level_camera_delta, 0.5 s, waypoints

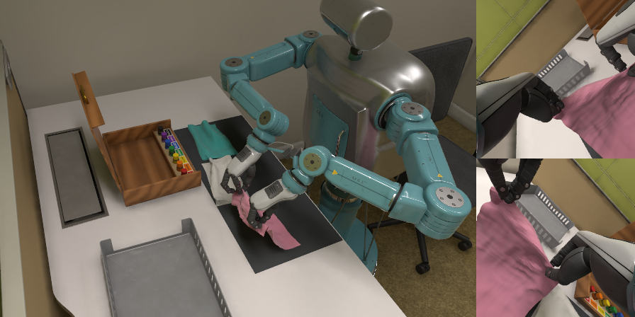R 47 830 830, 1 100 -4, -86 -1 -50, 7, tips 15 32 124, 18 46 124, 4 62 124. L 101 792 687, -3 100 3, 93 2 36, 0, tips 12 -46 121, 21 -48 124, 4 -54 124. Base. Camera 955, 3 65 76, 100 -5 0

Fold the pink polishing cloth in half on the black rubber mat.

R488476494500500500493t501513496i502491496m500501500 L490476494500501500500t506480490i498515492m500508496 B500499500
